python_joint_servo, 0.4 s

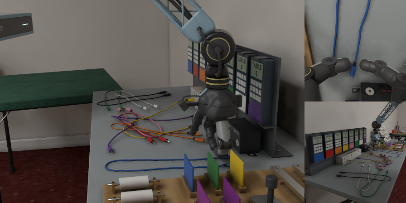R joints 32 72 18 67 -24 45 -109, 828 -308 24, 0 1 -100, -19 98 1, 16, tips 0 -21 158, 30 124 157, 0 18 160, -30 124 157. Torso joints 627. Base. Camera 704 -1193 411, -5 96 -27, 100 4 -3
arm.servo_j([0.551, 1.257, 0.309, 1.169, -0.413, 0.778, -1.907])
arm.gripper.move(0.016)
arm.move_thumb(0.000, -0.021, 0.158)
arm.move_index(0.030, 0.124, 0.157)
arm.move_middle(0.000, 0.018, 0.160)
arm.move_ring(-0.030, 0.124, 0.157)
torso.move(0.627)
base.move(0.000, 0.000, 0.000)

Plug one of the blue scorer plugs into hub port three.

arm.servo_j([0.538, 1.304, 0.305, 1.120, -0.415, 0.774, -1.906])
arm.gripper.move(0.004)
arm.move_thumb(0.000, -0.015, 0.158)
arm.move_index(0.030, 0.125, 0.157)
arm.move_middle(0.000, 0.013, 0.160)
arm.move_ring(-0.030, 0.125, 0.157)
